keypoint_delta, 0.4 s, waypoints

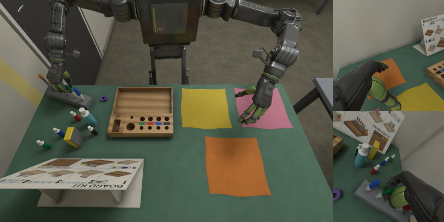R -511 642 527, 0 100 1, -34 0 -94, 11, tips 16 35 124, 24 60 125, 7 60 125, -10 40 58, -21 40 53. L 276 556 346, -46 89 3, 8 0 100, 96, tips 15 12 123, 21 -106 124, 4 -106 125, -13 -107 122, -28 -104 102. Base. Camera 760, -2 86 51, 100 2 0

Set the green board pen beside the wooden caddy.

R500466500496500490503500509t501514496i498493498m499492497r500501498l500501499 L500500500 B500500500
